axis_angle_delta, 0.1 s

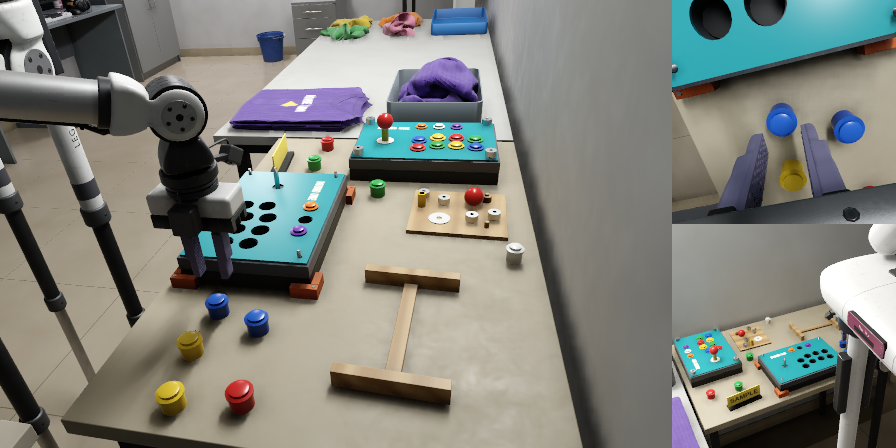R 626 -104 82, 0 -1 -100, 99 15 0, 30. Base. Camera 1004 -554 480, -33 78 -52, 93 35 -7

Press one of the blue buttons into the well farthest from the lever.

position: -0.3 -0.6 -0.7; rotation: -0.82 0.46 -0.34 0.2
base: 0.0 0.0 0.0
